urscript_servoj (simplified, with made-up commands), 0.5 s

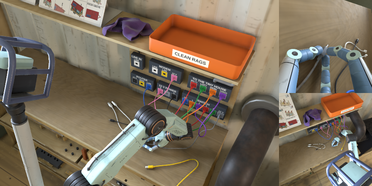R joints 19 54 82 -139 -84 90, 448 3 23, -31 78 -55, 75 56 36, 10, tips 0 -15 145, 9 6 144, -11 7 145. Torso joints 283. Base. Camera -349 -456 1298, 61 37 -70, 52 -85 0
servoj([0.3300, 0.9462, 1.4374, -2.4223, -1.4747, 1.5665])
rq_move(237)
set_thumb([0.000, -0.015, 0.145])
set_index([0.009, 0.006, 0.144])
set_middle([-0.011, 0.007, 0.145])
set_torso([0.283])
set_base([0.000, 0.000, 0.0000])

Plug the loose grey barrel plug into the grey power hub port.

servoj([0.3881, 0.7377, 1.6523, -2.2088, -1.4191, 1.5566])
rq_move(255)
set_thumb([0.000, -0.013, 0.144])
set_middle([-0.008, 0.004, 0.144])
set_base([0.000, 0.000, 0.0001])
